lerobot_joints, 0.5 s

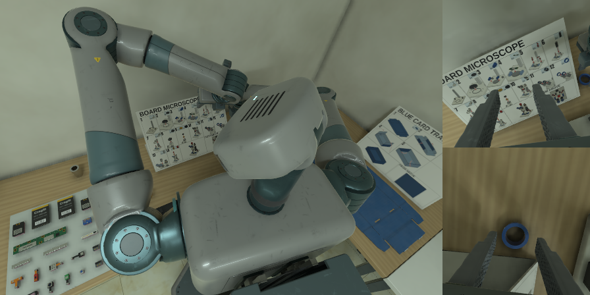R joints 81 33 -99 83 -96 76 -49, 676 -211 53, 0 0 -100, -98 -18 0, 59. L joints 120 9 -102 123 77 -90 109, 551 -13 366, 64 11 -76, -2 -99 -16, 50. Torso joints 749. Base. Camera -88 151 909, 60 -23 -77, -27 -96 8
{"right_j1.pos": 81.3, "right_j2.pos": 32.6, "right_j3.pos": -98.8, "right_j4.pos": 82.7, "right_j5.pos": -96.0, "right_j6.pos": 75.9, "right_j7.pos": -48.7, "right_grip.pos": 46, "left_j1.pos": 120.1, "left_j2.pos": 8.7, "left_j3.pos": -101.8, "left_j4.pos": 123.1, "left_j5.pos": 77.0, "left_j6.pos": -90.5, "left_j7.pos": 109.2, "left_grip.pos": 39, "t1.pos": 748.6, "forward.pos": 0.0, "left.pos": 0.0, "turn_left.pos": 0.0}

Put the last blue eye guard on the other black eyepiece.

{"right_j1.pos": 79.7, "right_j2.pos": 32.2, "right_j3.pos": -99.1, "right_j4.pos": 81.4, "right_j5.pos": -97.0, "right_j6.pos": 74.4, "right_j7.pos": -49.3, "right_grip.pos": 46, "left_j1.pos": 120.1, "left_j2.pos": 8.7, "left_j3.pos": -101.8, "left_j4.pos": 123.1, "left_j5.pos": 76.9, "left_j6.pos": -90.4, "left_j7.pos": 109.1, "left_grip.pos": 39, "t1.pos": 748.5, "forward.pos": -0.1, "left.pos": -0.1, "turn_left.pos": 0.0}
